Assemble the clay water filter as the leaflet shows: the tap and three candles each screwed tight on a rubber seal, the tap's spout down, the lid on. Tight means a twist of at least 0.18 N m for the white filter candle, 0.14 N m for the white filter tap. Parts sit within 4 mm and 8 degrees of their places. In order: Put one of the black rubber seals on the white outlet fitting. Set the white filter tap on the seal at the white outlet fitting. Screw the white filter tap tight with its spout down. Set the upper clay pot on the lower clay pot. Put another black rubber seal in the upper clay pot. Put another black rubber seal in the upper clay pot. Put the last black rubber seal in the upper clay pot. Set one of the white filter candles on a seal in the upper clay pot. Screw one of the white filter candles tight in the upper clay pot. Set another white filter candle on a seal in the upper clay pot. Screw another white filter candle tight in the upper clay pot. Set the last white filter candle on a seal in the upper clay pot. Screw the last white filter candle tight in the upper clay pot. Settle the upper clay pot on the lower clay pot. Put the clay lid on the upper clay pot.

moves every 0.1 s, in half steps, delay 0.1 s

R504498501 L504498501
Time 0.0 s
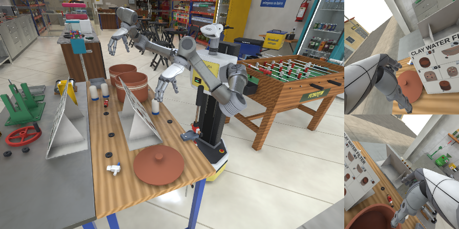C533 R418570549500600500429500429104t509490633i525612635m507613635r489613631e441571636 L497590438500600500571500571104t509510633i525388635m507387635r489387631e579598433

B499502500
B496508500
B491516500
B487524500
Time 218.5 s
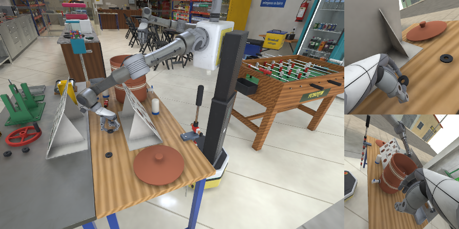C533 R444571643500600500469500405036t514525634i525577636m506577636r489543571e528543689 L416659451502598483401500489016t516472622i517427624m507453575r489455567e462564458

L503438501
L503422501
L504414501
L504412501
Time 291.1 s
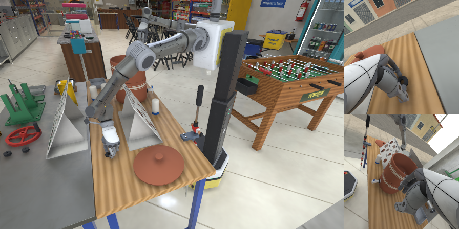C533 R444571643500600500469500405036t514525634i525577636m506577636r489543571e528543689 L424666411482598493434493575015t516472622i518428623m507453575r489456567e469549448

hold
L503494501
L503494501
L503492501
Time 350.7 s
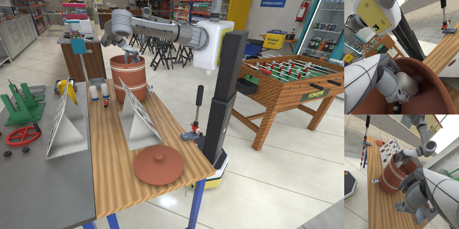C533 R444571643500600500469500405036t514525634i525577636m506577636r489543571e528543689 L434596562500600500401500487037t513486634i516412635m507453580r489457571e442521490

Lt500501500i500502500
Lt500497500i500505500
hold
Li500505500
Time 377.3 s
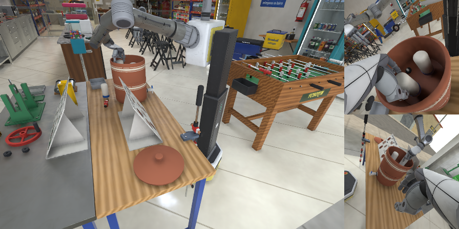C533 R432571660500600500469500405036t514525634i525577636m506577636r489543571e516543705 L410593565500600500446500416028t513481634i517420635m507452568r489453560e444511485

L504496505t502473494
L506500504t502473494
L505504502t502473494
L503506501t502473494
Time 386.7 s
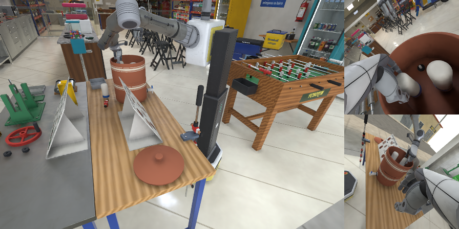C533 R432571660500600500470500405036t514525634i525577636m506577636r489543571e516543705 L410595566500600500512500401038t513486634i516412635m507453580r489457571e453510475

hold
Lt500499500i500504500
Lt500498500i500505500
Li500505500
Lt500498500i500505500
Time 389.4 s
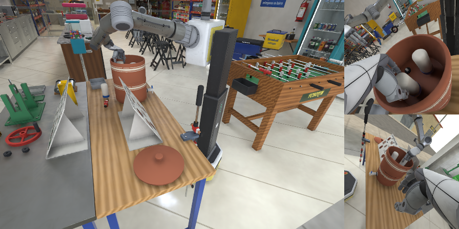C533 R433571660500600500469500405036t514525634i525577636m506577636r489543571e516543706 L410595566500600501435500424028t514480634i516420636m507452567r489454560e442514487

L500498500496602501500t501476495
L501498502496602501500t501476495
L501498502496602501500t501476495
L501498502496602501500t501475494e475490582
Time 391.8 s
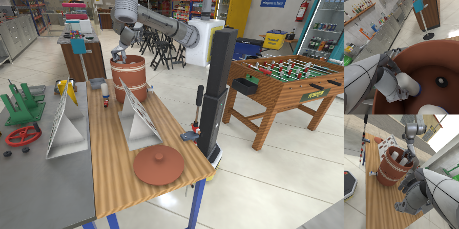C533 R433571660500600500469500405036t514525634i525577636m506577636r489543571e516543706 L410595566500600499589499454028t514480634i516420635m507452567r489454560e451505479

Lt500476494
Lt500475494
Lt500475494
Lt500487498i502514497
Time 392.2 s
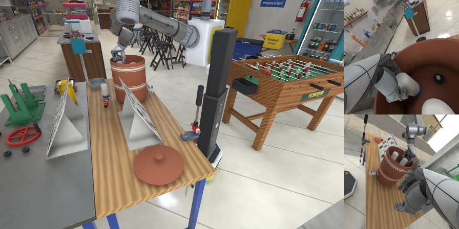C533 R433571660500600500469500405036t514525634i525577636m506577636r489543571e516543706 L410595566500600500584500446028t514481634i516420635m507452567r489454560e453506477

Lt500501500i500501500
Li500499500
Lt500501500
L504498501t500501500i500501500
Lt500501500i500500499
Lt499504500i500496500m500500501r500500501
Lt499504500i500494500m500501506r500502505
Lm500502508r500503507
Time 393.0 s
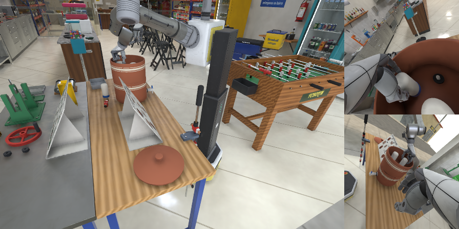C533 R433571660500600500469500405036t514525634i525577636m506577636r489543571e516543705 L410595566501600500584500446034t513484634i516415635m507452568r489454560e453506477

Lt500501500i500498500m500501509r500503507
Lm500500507r500501506
Lr500500504
hold
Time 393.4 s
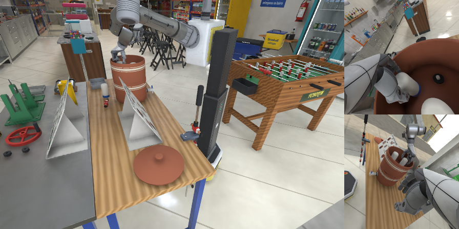C533 R433571660500600500469500405036t514525634i525577636m506577636r489543571e516543705 L410595566501600500584500446037t513486634i516412635m507453578r489457569e453506477

Lm500500501r500500502
Lr500500501
L504498501500498500500
L504498501498480501500
L503498501498450501500
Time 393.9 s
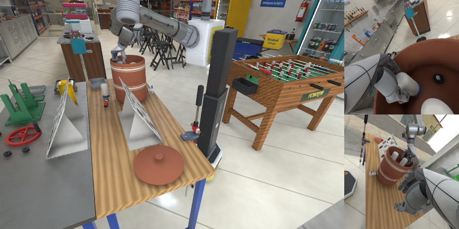C533 R433571660500600500469500405036t514525634i525577636m506577636r489543571e516543705 L410596566501600500586499449037t513486634i516412635m507453580r489457571e453506477

L501498504500424500500
L502498506500408500500e443478589
L501498504498402501500
L503496501496400501500
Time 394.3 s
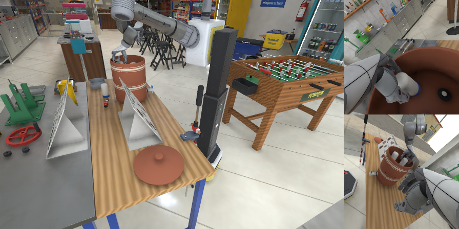C533 R433571660500600500469500405036t514525634i525577636m506577636r489543571e516543706 L410596566501600501600499505037t513486634i516412635m507453580r489457571e445503488

L503498501496400501500e448496608
L503498501496400501500
L502498499497398499500e464508588
L504498499497398499500
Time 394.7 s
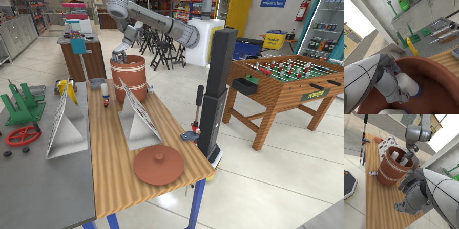C533 R433571660500600500470500405036t514525634i525577636m506577636r489543571e516543705 L409595566500600501570499572037t513486634i516412635m507453580r489457571e435502508

L504498501497400499500
L503498501497400499500
L502500499499400498500e483528534
L502500499500400500500
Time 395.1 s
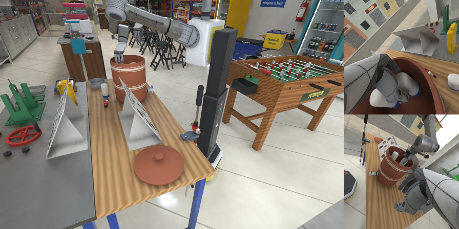C533 R433571660500600500469500405036t514525634i525577636m506577636r489543571e516543706 L409595566500600500501500600037t513486634i516412635m507453580r489457571e430506519

L504498499500400500500
L504498499500400500500
L504498499500400500500
L504498499502400499500e501522474
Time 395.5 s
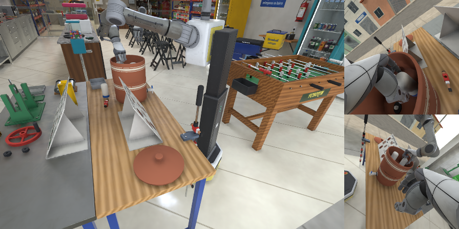C533 R433571660500600500469500405036t514525634i525577636m506577636r489543571e516543706 L409595566499600499433500574037t513486634i516412635m507453580r489457571e428512519

L503498497502400499500
L502498499502400499500
L504498499502398499500
L504498499503398501500e523506434
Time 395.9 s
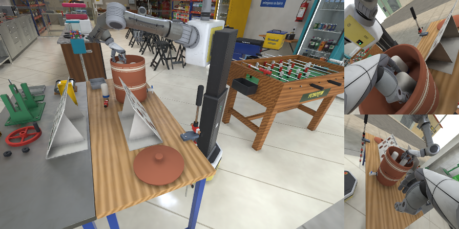C533 R433571660500600500469500405036t514525634i525577636m506577636r489543571e516543706 L409596566500600499400500508037t513486634i516412635m507453580r489457571e430515510

L504498499503400501500
L504496499503400501500
L504496499503398501500
L504496499504398501500e550488426
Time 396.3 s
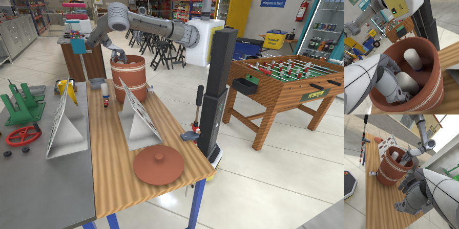C533 R433571660500600500469500405036t514525634i525577636m506577636r489543571e516543706 L410596566500600498422499437037t513486634i516412635m507453580r489457571e437515494

L504498501504400501500
L504496501503400501500
L504496501503410501500
L504496501503430503500
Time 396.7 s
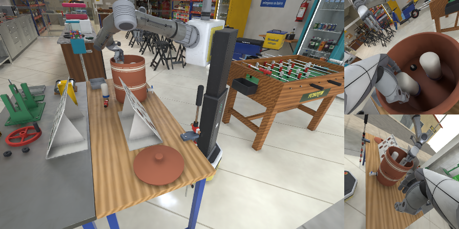C533 R433571660500600500469500405036t514525634i525577636m506577636r489543571e516543706 L410596566501600499485499401037t513486634i516412635m507453580r489457571e448512479

L503496501503456503500
L503496501503482501500
hold
hold
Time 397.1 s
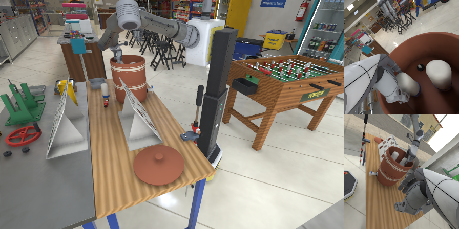C533 R433571660500600500470500405036t514525634i525577636m506577636r489543571e516543705 L410595566500600500512500401037t513486634i516412635m507453580r489457571e453511474

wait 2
Li500502500
Lt500497500i500505500
hold
Li500505500
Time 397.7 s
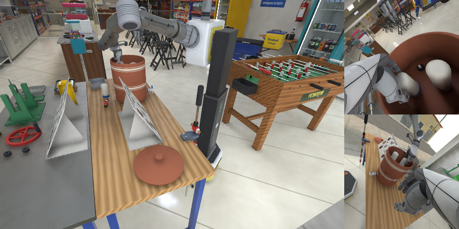C533 R433571660500600500469500405036t514525634i525577636m506577636r489543571e516543706 L410595566500600500512500401036t513486634i516414635m507453580r489457571e453511474

Lt500498500i500505500
Lt500498500i500501500
Lt500497500
Lt500497500
Lt500496500
Lt500493499i501510499m500500499r500500499
Lt501483497i502520496m500500497r500500497
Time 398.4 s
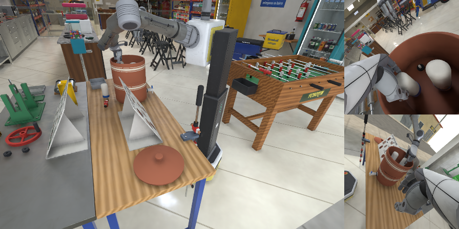C533 R433571660500600500470500405036t514525634i525577636m506577636r489543571e516543706 L410595566500600500512500401029t513481634i516417636m507453580r489457571e453511474

Lt501475494i503528493m500500496
Lt501476494i503526493r500500497
L504496501498498501500t502474494i503527493m500500497r500500497
Lt502475494m500500497r500500497
Lt502475494m500500497r500500497
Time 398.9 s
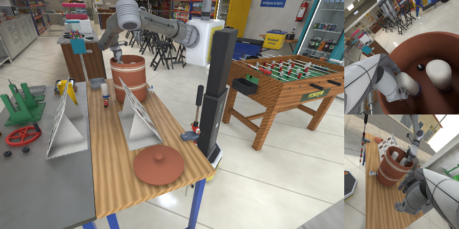C533 R433571660500600500469500405036t514525634i525577636m506577636r489543571e516543706 L410595566500600500513500401027t514480634i516419635m507453576r489457567e453511474

Lt502475494m500500497r500499497
Lt502475494m500500497r500499497
L504498501500508500500t502475494m500500497r500499497
L504498501500534500500t502475494m500500497
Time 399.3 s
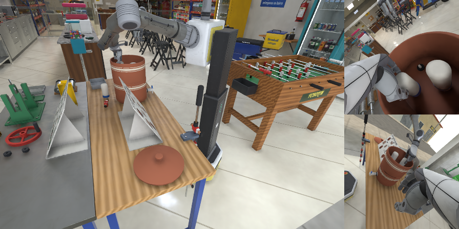C533 R433571660500600500469500405036t514525634i525577636m506577636r489543571e516543706 L410595566500600500513500401027t514480634i516419635m507453572r489456563e453511474

L504498499500562500500t501475494m500499498r500499498
L502498499500582500500t501475494m500499498
L502498499500594500500t501475494m500499499r500498499e446510562
L502498499500598500500t501475494m500499499
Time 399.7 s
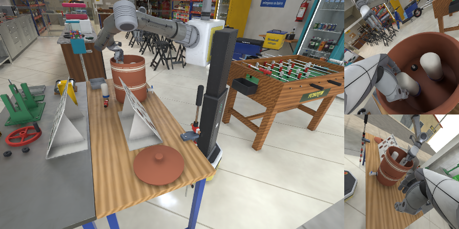C533 R433571660500600500469500405036t514525634i525577636m506577636r489543571e516543706 L410595566500600500472500404028t514480634i515419635m507452569r489455561e448513479

L503498501498600501500t501475494
L503498501498600501500t501475494
L501498502498600501500t501475494e450506591
L501498502498600501500t500475494
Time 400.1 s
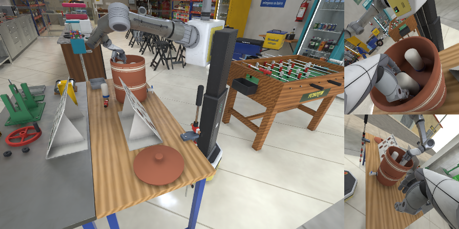C533 R432571660500600500469500405036t514525634i525577636m506577636r489543571e516543706 L410596566500600501414501449028t514480634i515419635m507451568r489453560e437516494

L501498502496600501500t500475494
L501498502497600503500t500475494
L501498502497602503500t500475494e480488573
L503498501496602501500t500475494
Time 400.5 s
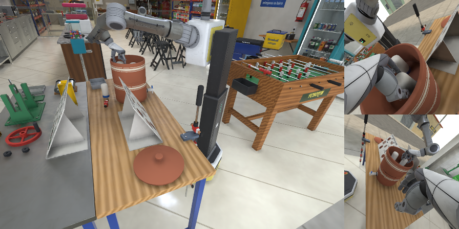C533 R433571660500600500470500405036t514525634i525577636m506577636r489543571e516543706 L410596566500600502402500522028t514479634i516419635m507451568r489453560e430516509

L501498504496600501500t500475494i504527493
L501498504499600503500t500475494
L503498503499600503500t500475494e500476530
L503498503499600503500t500475494
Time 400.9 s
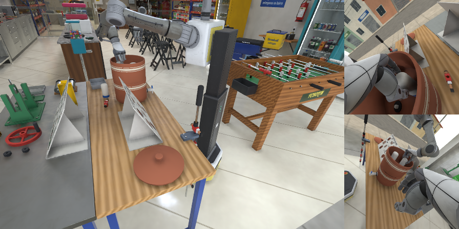C533 R433571660500600500470500405036t514525634i525577636m506577636r489543571e516543706 L410596566501600501444500583028t514479634i516419635m507451568r489453560e429512518

L501498504499602503500t500475494
L503498503501602504500t500475494e512472491
L503496503501600504500t500475494
L503498503501600502500t500475494
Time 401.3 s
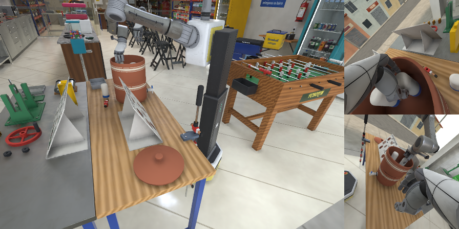C533 R433571660500600500470500405036t514525634i525577636m506577636r489543571e516543705 L410596566501600500517499599028t514479634i516419635m507451568r489453560e431506518

L503498503501600502500t500475494
L503496503501602502500t500475494e527486439
L503498503503602501500t500475494
L505498502503600501500t500475494
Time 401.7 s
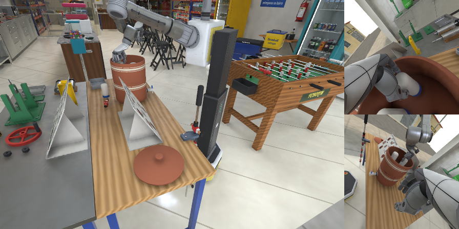C533 R433571660500600500470500405036t514525634i525577636m506577636r489543571e516543705 L410596566501600499580500560028t514480634i516419635m507451568r489453560e435502507

L505496502503600501500t499475494e547506406
L505498502503602501500t499475494
L505498502504598501500t499475494
L504496501504580501500t499475494
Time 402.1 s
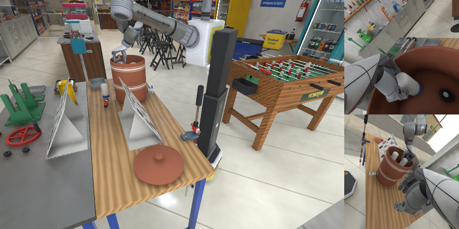C533 R433571660500600500470500405036t514525634i525577636m506577636r489543571e516543705 L410596566501600498599499489028t514480634i516419635m507451568r489453560e445503488

L504496501504558501500t499475494
L505498502504532501500t499475494
Lt499475494
L503496501502502499500t499475494
